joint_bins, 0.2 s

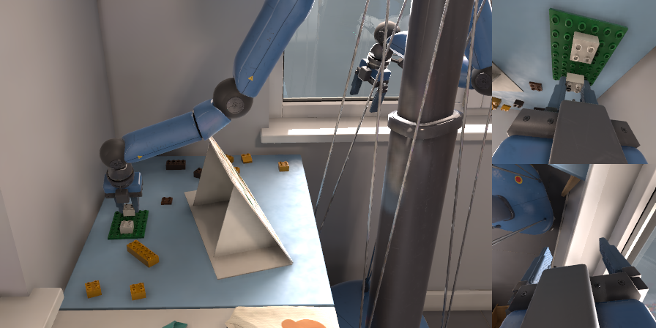R joints -13 -36 143 0 -93 -73, 261 -173 964, 24 6 -97, 97 -7 23, 94. L joints 66 22 51 23 -76 80, 346 600 783, 33 -18 -93, 47 89 0, 31. Torso joints 774. Base. Camera -887 974 1570, 75 -46 -47, -53 -85 -1

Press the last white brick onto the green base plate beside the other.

128 128 128 128 128 128 255 128 131 120 128 132 125 57 128 128 128 128
